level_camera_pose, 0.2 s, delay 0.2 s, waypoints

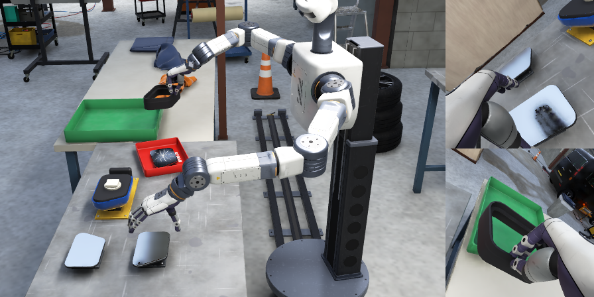R -222 785 2074, -15 99 5, -94 -16 29, 0, tips 15 41 124, 24 52 126, 6 53 125, -10 43 56, -22 42 51. L -208 867 1211, -11 99 0, 99 11 -1, 96, tips 15 17 120, 21 -106 124, 4 -111 123, -12 -111 120, -28 -108 100. Base. Camera 975, -1 45 89, 100 2 0
R445696768485599505406484529000t500500500i500500500m500500500r500500500l500500500 L448717553489599500599511499096t500500500i500500500m500500500r500500500l500500500 B500500500

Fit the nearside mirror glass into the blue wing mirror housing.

R444696768485599505406484531000t509548465i490466479m497475482r500499500l501499501 L445727554490599500599510499096t500501500i500496497m500499500l500499499
